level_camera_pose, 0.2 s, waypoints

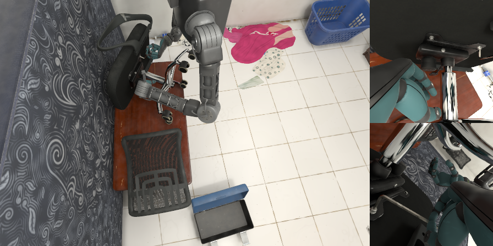R -229 1067 836, -98 -14 -14, 11 22 -97, 0, tips 18 38 107, 20 51 108, 7 45 63, -10 43 56. L -190 1143 676, 53 62 58, 82 -55 -17, 22, tips 15 -29 124, 21 -66 126, 4 -66 125, -12 -66 122. Base. Camera 1839, 1 94 34, 100 -1 0
R443767459402486486511522403000t500500500i500500500m500500500r500500500 L452786419553562558582445483022t500500500i500500500m500500500r500500500 B500500500

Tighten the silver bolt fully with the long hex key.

R443766461402483486511514402000t503518488i503485490m500500501 Lm500500499r500501500
